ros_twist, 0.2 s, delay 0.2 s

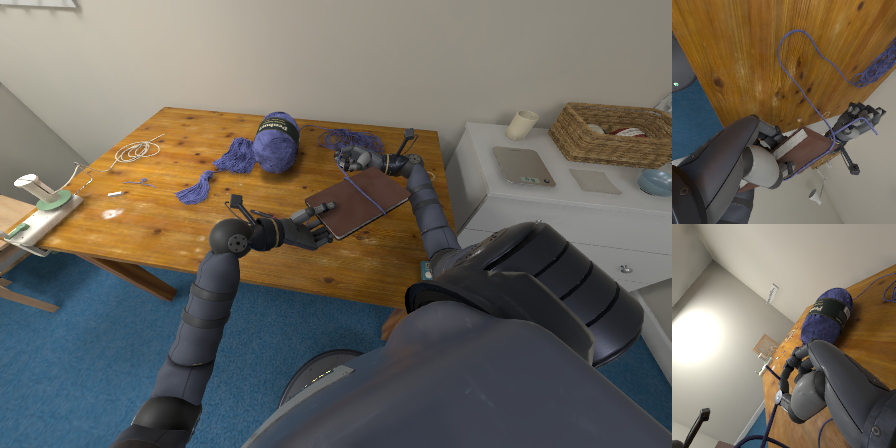R 534 -345 211, 8 100 2, 100 -8 0, 0, tips 18 40 107, 20 52 108, 7 44 65, -10 43 58, -21 41 52. L 391 -232 222, -8 -97 21, 2 20 98, 11, tips 15 -34 124, 24 -61 125, 5 -60 125, -13 -59 122, -27 -57 109. Head -35 53. Camera 112 -44 619, 49 -35 -80, -58 -81 0

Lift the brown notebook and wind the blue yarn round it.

right_twist: {linear: {x: -0.115, y: 0.004, z: 0.177}, angular: {x: -0.42, y: 0.03, z: 0.01}}
right_gripper: {position: 0.000}
right_thumb: {thumb_x: 0.000, thumb_y: 0.000, thumb_z: 0.000}
right_index: {index_x: 0.000, index_y: 0.000, index_z: 0.000}
right_middle: {middle_x: 0.000, middle_y: 0.000, middle_z: 0.005}
right_ring: {ring_x: 0.000, ring_y: 0.000, ring_z: 0.005}
right_little: {little_x: 0.000, little_y: -0.005, little_z: 0.006}
left_twist: {linear: {x: 0.000, y: 0.000, z: 0.000}, angular: {x: 0.00, y: 0.00, z: 0.00}}
left_gripper: {position: 0.000}
left_thumb: {thumb_x: 0.000, thumb_y: 0.000, thumb_z: 0.000}
left_index: {index_x: 0.002, index_y: -0.006, index_z: 0.009}
left_middle: {middle_x: 0.000, middle_y: 0.000, middle_z: 0.000}
left_ring: {ring_x: 0.000, ring_y: 0.000, ring_z: 0.000}
left_little: {little_x: 0.000, little_y: 0.000, little_z: 0.000}
head: {pan: 0.00, tilt: 0.00}
